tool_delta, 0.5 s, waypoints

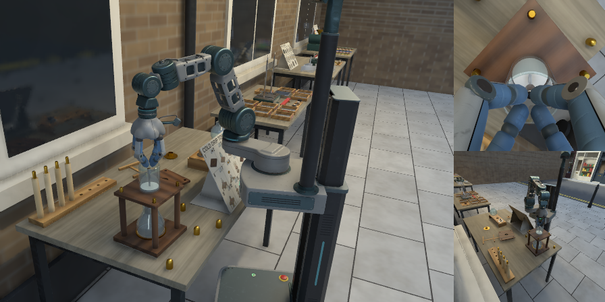R -234 533 1145, 0 100 0, -43 0 -90, 13, tips 0 -16 156, 14 0 155, 0 16 155, -14 0 155. Base. Camera 835, 2 39 92, 100 -6 0

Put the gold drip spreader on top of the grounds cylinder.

R501500476500500500506t500497502i504500503m500503502r495500502 B500500500
